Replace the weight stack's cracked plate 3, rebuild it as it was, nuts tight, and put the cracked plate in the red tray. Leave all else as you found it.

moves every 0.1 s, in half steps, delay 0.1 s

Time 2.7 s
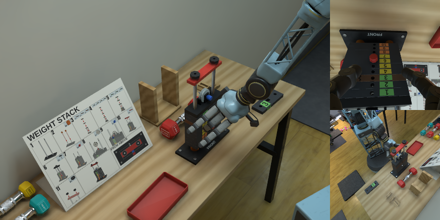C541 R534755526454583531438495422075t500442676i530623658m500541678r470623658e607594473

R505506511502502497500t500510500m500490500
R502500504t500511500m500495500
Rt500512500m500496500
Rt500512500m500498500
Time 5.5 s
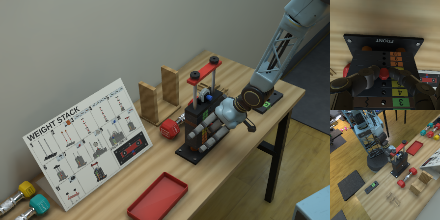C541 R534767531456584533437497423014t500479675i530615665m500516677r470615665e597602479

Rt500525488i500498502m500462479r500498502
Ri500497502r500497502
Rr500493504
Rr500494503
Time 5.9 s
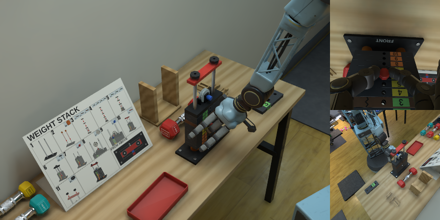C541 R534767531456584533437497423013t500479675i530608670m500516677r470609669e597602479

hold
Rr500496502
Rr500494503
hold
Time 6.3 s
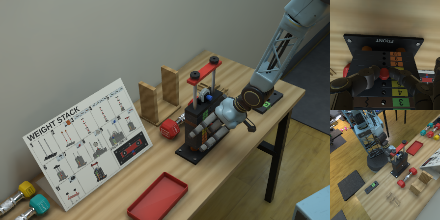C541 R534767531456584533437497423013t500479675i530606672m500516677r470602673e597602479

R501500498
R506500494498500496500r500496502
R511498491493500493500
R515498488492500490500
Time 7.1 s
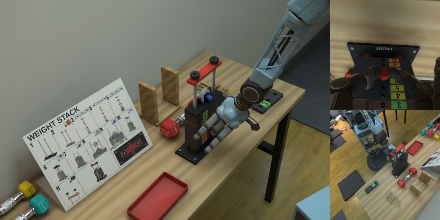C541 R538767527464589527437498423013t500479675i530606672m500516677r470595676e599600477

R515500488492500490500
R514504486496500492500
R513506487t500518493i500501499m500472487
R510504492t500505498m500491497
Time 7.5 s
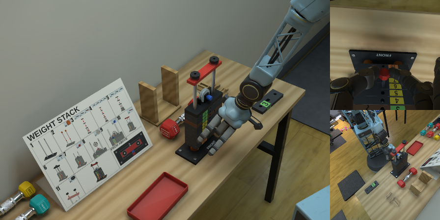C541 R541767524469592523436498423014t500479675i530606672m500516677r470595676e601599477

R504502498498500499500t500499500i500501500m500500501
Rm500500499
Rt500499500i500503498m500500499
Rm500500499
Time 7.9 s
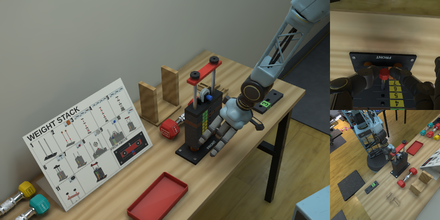C541 R542767524469593522436497423018t500477675i530605672m500518677r470595676e601599477

Rt500497500i500500501m500502500
Rt500496500m500504500
Rt500496500i500499500
Ri500507495m500505500r500511494
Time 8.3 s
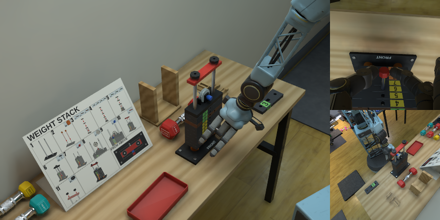C541 R542767524470593522436497423023t500474675i530605672m500520677r470595676e602599477

Rt500499500i500508495r500517491
Ri500516488r500519489
Ri500510492m500502501r500515490
Ri500508494
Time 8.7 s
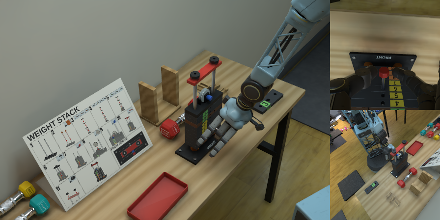C541 R542767524470593522436497423029t500473675i530613667m500524677r470613667e602599477

Ri500509492r500506495
Ri500508494r500505496
Rr500505496
R501494498i500505496r500505496
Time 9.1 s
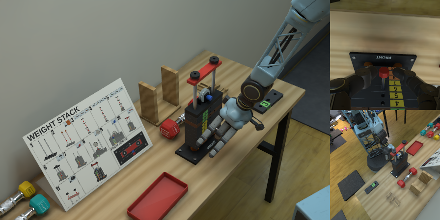C541 R542767524470593522436497423030t500472675i530621660m500526678r470619662e602599477

R506476494r500505495
R511454488501500498500t500497501m500502500r500504496
R506428484505500496500t500494501i500501499m500506500r500504496
R498410482506500494500
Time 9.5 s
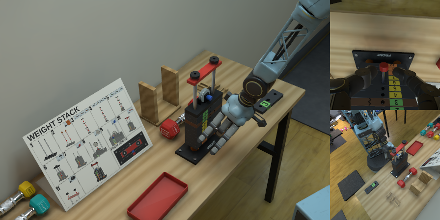C541 R543761522470593523436499423032t500472676i530625657m500526678r470620661e605595473

R493398478506500494500
R490394479504502493500
R485394480503504492500e535466405
R478394478501506491500e532474416
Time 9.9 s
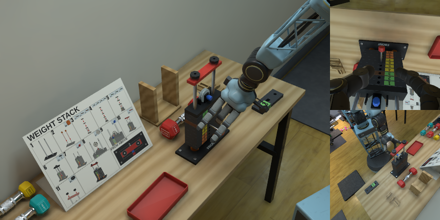C541 R541736518475593528436505424041t500467676i530625657m500531678r470621660e615584449

R476394479495512489500r500505496
R474394485489518488500
R466396489482524488500
R456398497477530487500r500501499
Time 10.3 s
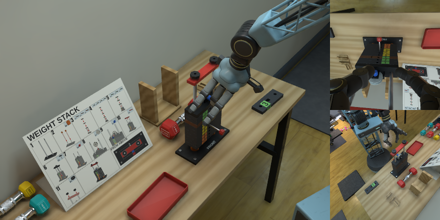C541 R536713514485596524427506432041t500467676i530625657m500531678r470625657e620581438

R445406511470532487500
R435422529467532488500
R432454551472526491500
R436480563479518496500
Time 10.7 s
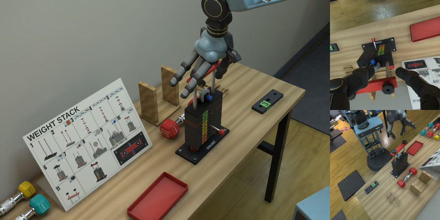C541 R524697519497600506414500449041t500467676i530625657m500532678r470625657e611585449

R449496558486512500500
R464502543490506501500
R481502521
hold
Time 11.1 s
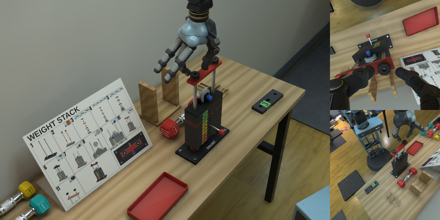C541 R516696528498600498411497454041t500467676i530625657m500532678r470625657e602591460

hold
hold
R501512503
R501524506t500502500m500498500
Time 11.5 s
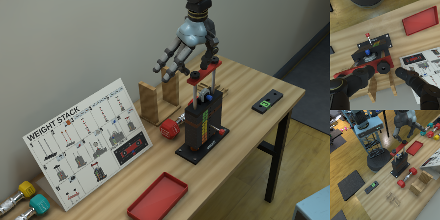C541 R515697528497600498411497454041t500467676i530625657m500532678r470625657e602590460

R501530506t500503499i500499500m500496499r500499501
R502526504500502500500t500509498i500496503m500488497r500496503
R502514501t500503500i500501500m500497500r500499500
R500504500t500505500m500497501r500501499
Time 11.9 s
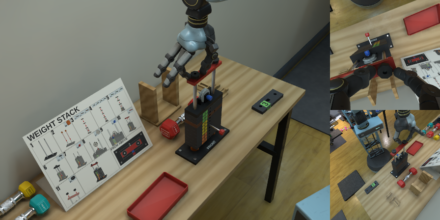C541 R516702529497600498411497455032t500471675i530622658m500526677r470623659e601592461

Rt500504499i500501499m500494499r500502499
Rt500516495i500495504m500475491r500497503
Rt500525489i500493506m500461480r500493506
Rt500528488i500492506m500458478r500490508
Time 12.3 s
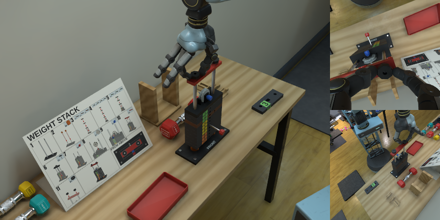C541 R516703529497600498411497455028t500473675i530622659m500525677r470622660e601592461

Rt500529488i500492506m500457478r500492506
Rt500529488i500492506r500495504
Ri500492505r500498501
Ri500492505
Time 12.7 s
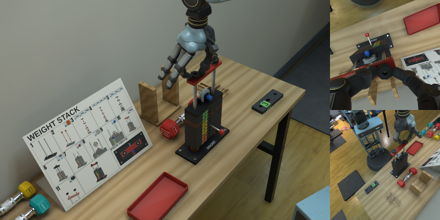C541 R516703529497600498411497455027t500474675i530612666m500524677r470609670e601592461

Ri500492505r500499500
R500498500502494501500i500492505r500495503
R500498500502464501500i500492504r500493504
R500498500500432500500i500491504r500493504
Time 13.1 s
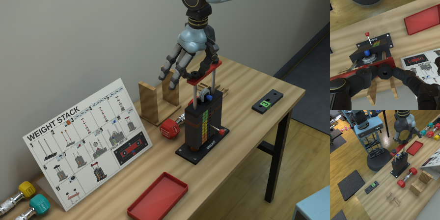C541 R516703529497600499416497445027t500474675i530602673m500524677r470605672e602592462

R499498502500416500500
R499498502500412500500i500496502r500496502
R500498500500412500500
R500498500503410499500
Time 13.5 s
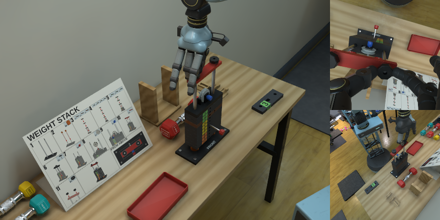C541 R516703529499600497459497409027t500474675i530595675m500524677r470600674e603592465

R500498500502410501500t500528488r500497501
R500498500500428500500
R500498500500464500500
Rr500497501
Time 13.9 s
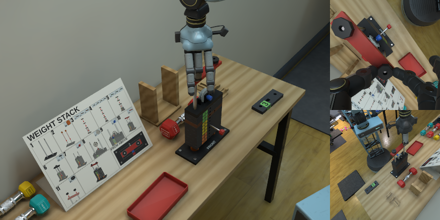C541 R516703529500600497515497401027t500474675i530595676m500524677r470597676e605594469

Rt500527489i500499501m500459480
Rt500522492i500497502m500467485r500495502
Rt500516495i500494503m500474490r500494503
Rt500512496i500496501m500480493r500496502
Rt500513496i500499500r500499500
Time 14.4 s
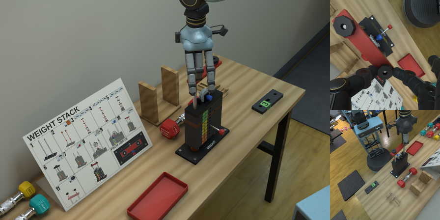C541 R516702529500600497516497401027t500474675i530592677m500524677r470592677e605594469

Ri500503499r500502499
R501498498
Ri500503499r500503499
hold
R497498498t500511496m500483494
R479498488500506500500t500504499m500494498r500499500
R456498476500514500500t500499500i500499500m500501500
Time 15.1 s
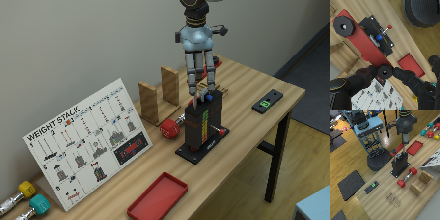C541 R515702529500600497515497401028t500473676i530594677m500524677r470593677e604594469

R451500455500518500500
R470502441500518500500
R498498441500520500500t500497500i500511495m500505501r500511495
R518498447500520500500t500494500i500517491m500507501r500517491
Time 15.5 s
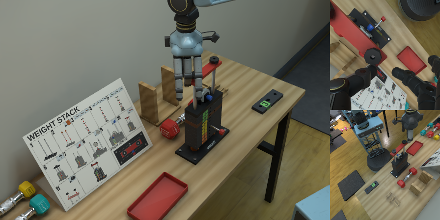C541 R508702519500600497502497400029t500472676i530593677m500525677r470592677e602593465

R536500461500518500500i500524486r500521488
R550498476499518502500i500518488r500520488
R555498503497518501500i500514489r500517488
R549498528498518499500i500509493
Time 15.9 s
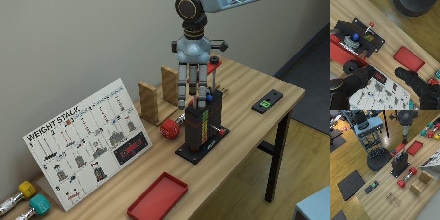C541 R514702512499600498489498401040t500467676i530615665m500531678r470613666e607589459

R522500546498518499500r500506495
R498500554500520500500
R481502550500520500500e472516527
R471500540500518500500
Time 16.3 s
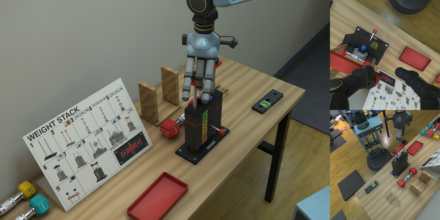C541 R520702520499600497475497403041t500467676i530624657m500531678r470624657e608589460

R458500527500516500500i500501499
R451502515500518500500i500501499
R453500498500518500500t500503500
R456500483502518501500t500504500
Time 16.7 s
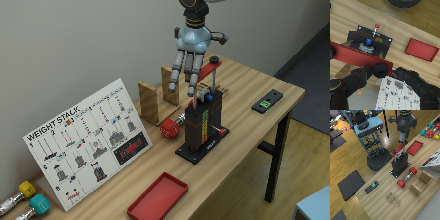C541 R512702528499600497459497409045t500463676i530623658m500531678r470624657e600593466

R465500469502518501500
R476500457500518500500t500508499i500502498
R495500451498518499500t500510498
R517502449497520501500t500512498
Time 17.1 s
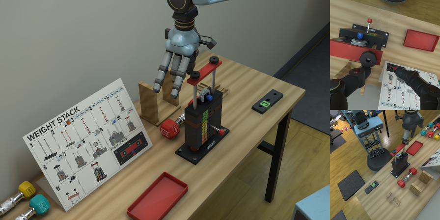C541 R504702523498600498448497414047t500461677i530623658m500531678r470624657e598593463

R541500465498524499500t500508498
R547498488500524500500
R537502510500520500500t500498500
R533502522498520499500t500495501
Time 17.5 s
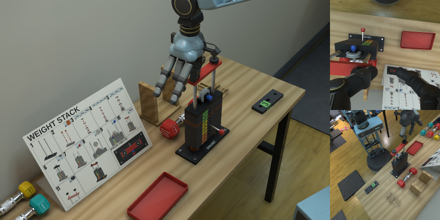C541 R510702517498600498438497422034t500474674i530623659m500531678r470624657e602590458

R526500537498520499500t500492502
R514502548500520500500t500489503
R493502553500518500500t500487504
R473502554501516503500t500487504
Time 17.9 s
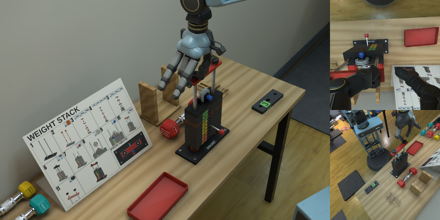C541 R516702521498600498426497432033t500475673i530623659m500531678r470624657e603590459

R457508539499516502500t500493502
R456502516500518500500
R457498500502518501500t500499500
R459498489502518501500t500503499
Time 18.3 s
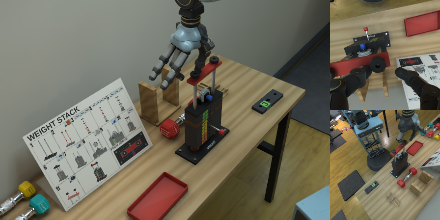C541 R508702530498600498417497445049t500459678i530623659m500531678r470624657e596595465

R467500473500518500500t500506499
R478500457500518500500t500510498
R496500445499520502500t500513498
R518500437497522501500t500513498
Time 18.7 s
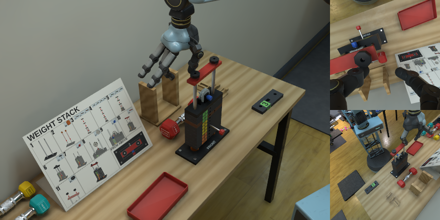C541 R502702529497600500411497454051t500457677i530623659m500531678r470624657e594595464

R542498451498526499500t500504499
R547500491498526499500t500499501
R540502515498524499500t500497501
R540502527498522499500t500493502
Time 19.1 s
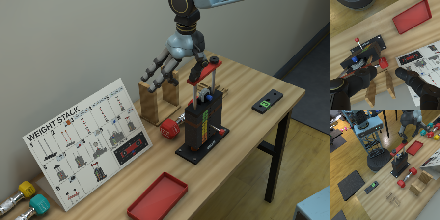C541 R508702520497600499405497469033t500475674i530623659m500531678r470624657e599591457

R531500543500520500500t500489503
R518500556500518500500t500488503
R496504560500518500500t500491502
R482506548500516500500
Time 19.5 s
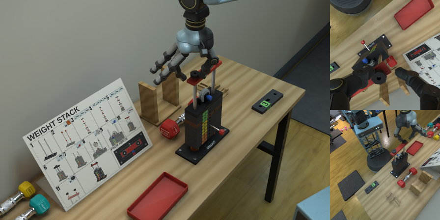C541 R514701526497600500402497483043t500465676i530623659m500531678r470624657e599591459

R484500523t500499500
R494498506502502501500t500501499
Rt500502499
Rt500504499
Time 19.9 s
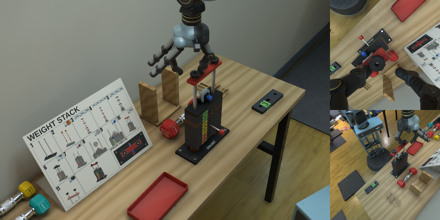C541 R511702533497600500400497491047t500461677i530623659m500531678r470624657e596593462

R499500502500502500500t500505499
R484498506500508500500t500506499
R467498509500514500500
R458500501500518500500t500508498
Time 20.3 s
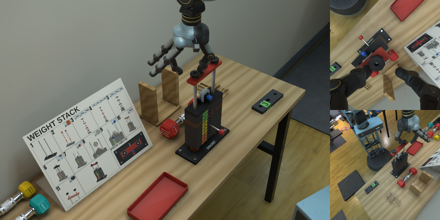C541 R510702534497600500400497493047t500461677i530623659m500531678r470624657e595594463

R457500486500520500500t500509498
R466500465499520502500t500510498
R480500451497520501500
R503500449498522499500
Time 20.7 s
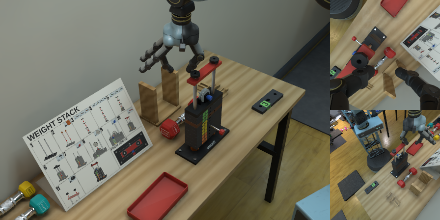C541 R502701532497600501400497507035t500473674i530623659m500531678r470624657e590596462

R522502467500522500500t500497501
R535502480500520500500t500495502
R543500493500520500500t500493502
R547500512500520500500t500490503
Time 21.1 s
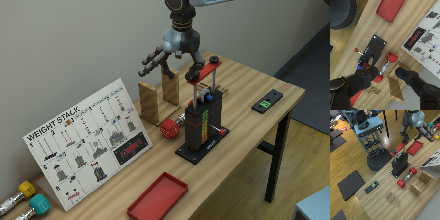C541 R506702524497600501403497522033t500475674i530623659m500531678r470624657e595592457

R546500528497520501500t500490502
R536500546500518500500t500490502
R521504555500518500500t500495501
R499502545500518500500
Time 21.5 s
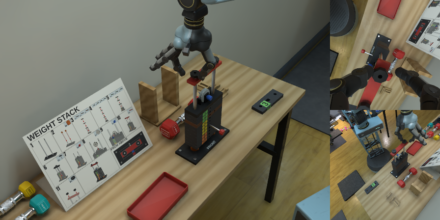C541 R514701531497600502407497537045t500463676i530623659m500531678r470624657e596592458

R483500539500518500500
R473500533500518500500t500502500
R463500523500518500500t500506499e464520510
R456500502500518500500t500508499
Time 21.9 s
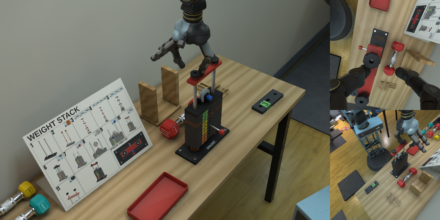C541 R511701539498600501413497549050t500458677i530623659m500531678r470624657e591596462

R457500481500520500500t500510498
R464500457499520502500t500508498
R479500445502522501500
R507502454502522501500
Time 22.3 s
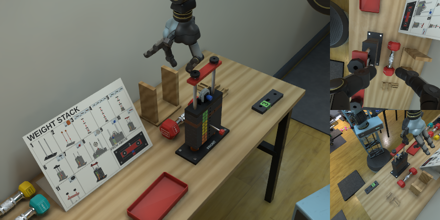C541 R504701537498600501419498558035t500473674i530623659m500531678r470624657e587597461

R528500468500522500500t500493502
R539502481500520500500t500492502
R549502492500518500500t500490503
R554500510500518500500t500490503
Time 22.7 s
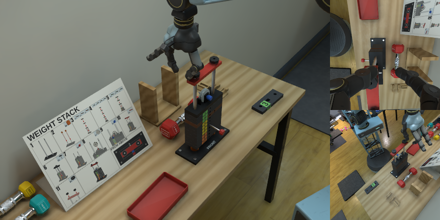C541 R507701528498600503430497572036t500472674i530623659m500531678r470624657e592593454

R550500529500520500500t500492502
R535502538498518499500
R518500538498518499500
R501500542500518500500t500502500
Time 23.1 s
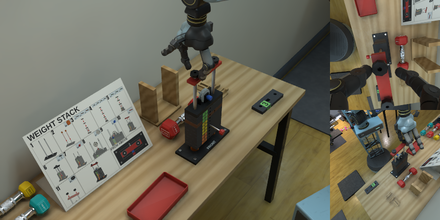C541 R516701533498600503440497580047t500461677i530623659m500531678r470624657e594592455

R489500541500518500500t500504499
R473500533500518500500t500507499
R459502518502520501500t500510498
R453500495502520501500t500510498
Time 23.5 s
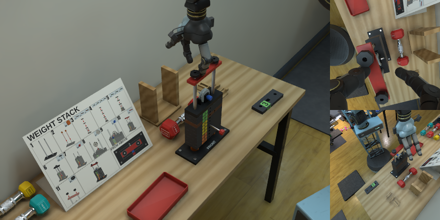C541 R516701542499600502451498587049t500459677i530623659m500531678r470624657e590595459

R453500473500520500500t500505499
R471502461500520500500
R491502456502520501500t500494502
R513500458502522501500t500492502
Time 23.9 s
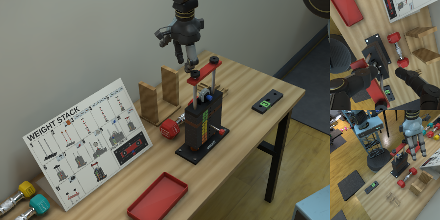C541 R507701539500600503464497593034t500474674i530623659m500531678r470624657e585597459

R529502464500520500500t500490502
R540502476500518500500t500491502
R549502487500518500500t500493502
R536500490t500497501
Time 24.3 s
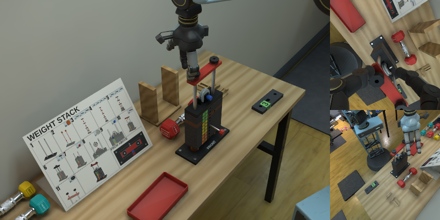C541 R511701531500600503478497598043t500465676i530623659m500531678r470624657e589593453

R516500487500504500500t500499500
R502502487t500502500
R500500493t500503499
Rt500503499
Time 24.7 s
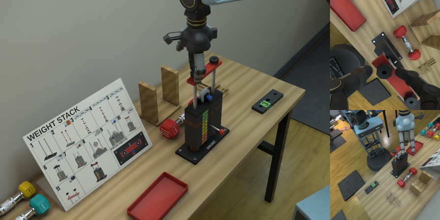C541 R516701529499600503484497599045t500463677i530623659m500531678r470624657e593591450

Rt500503499
hold
Rt500501500
R500500500500504500500t500503500i500502498m500498500
R500500500500514500500t500502500m500497499
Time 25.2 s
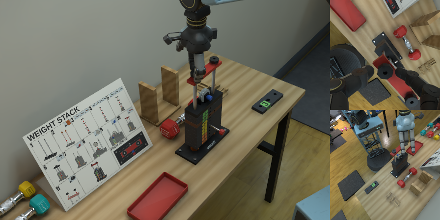C541 R516701529500600503484497599042t500466676i530623659m500531678r470624657e593591450

R500502500500518500500t500505499i500499500m500491498r500498502
R500502500500512500500t500502500i500502498m500498500r500500499
Rt500504500m500497500
Rt500504501m500502501r500501499
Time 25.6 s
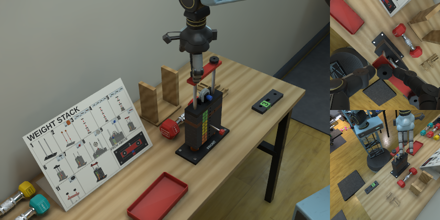C541 R516702529500600503494497600034t500469675i530620661m500526677r470623659e592591450

hold
Rt500501500m500499500
Rt500505498i500501499m500490497r500501499
Rt500511496i500497502m500481494r500497503
